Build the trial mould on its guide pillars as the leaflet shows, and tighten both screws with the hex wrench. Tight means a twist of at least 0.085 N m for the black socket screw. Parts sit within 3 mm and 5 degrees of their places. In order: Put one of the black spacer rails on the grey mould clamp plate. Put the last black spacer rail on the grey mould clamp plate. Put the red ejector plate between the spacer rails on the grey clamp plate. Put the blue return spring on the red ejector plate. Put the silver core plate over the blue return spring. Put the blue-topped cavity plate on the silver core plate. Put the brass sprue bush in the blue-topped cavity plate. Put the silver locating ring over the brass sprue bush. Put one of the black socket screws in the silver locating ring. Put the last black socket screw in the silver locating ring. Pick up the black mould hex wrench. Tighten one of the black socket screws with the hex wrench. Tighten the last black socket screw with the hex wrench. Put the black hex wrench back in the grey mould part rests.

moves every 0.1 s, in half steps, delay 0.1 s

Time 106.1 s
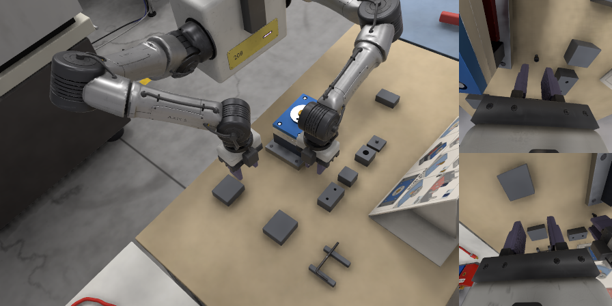C553 R479710393500600501575500566040e404632402 L526732404500600500574500432026e572671470

L500528500
L500528500
L500524500
L498516500
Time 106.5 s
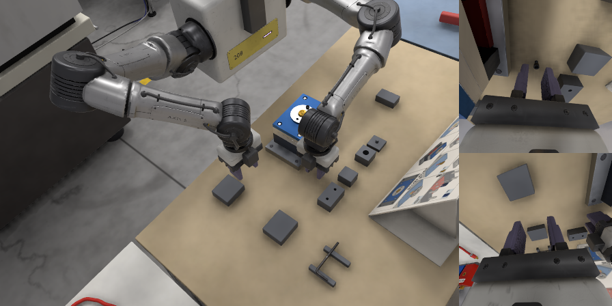C553 R479710393500600501575500566040e404632402 L526737404500600500574500432026e572674469

L500508500
L500502500
hold
L500500500500500500497
L500500500500500500496
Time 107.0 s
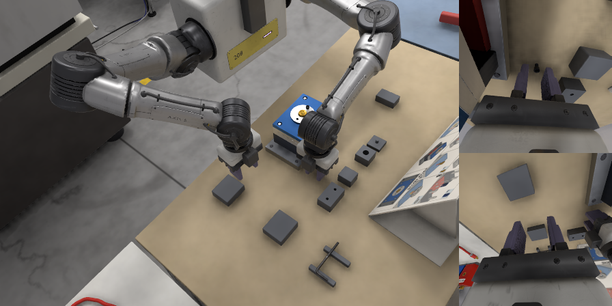C553 R479710393500600501575500566040e404632402 L526739404500600500574500432026e572676469

L500500500500500500509
L500500500500500500497
hold
L500500500500500500497
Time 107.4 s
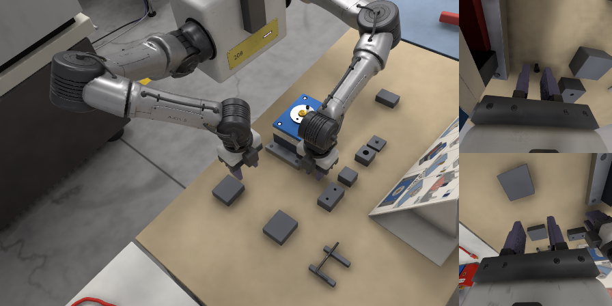C553 R479710393500600501575500566040e404632402 L526739404500600500574500432025e572676469

hold
hold
L500500500500500500497
hold
hold
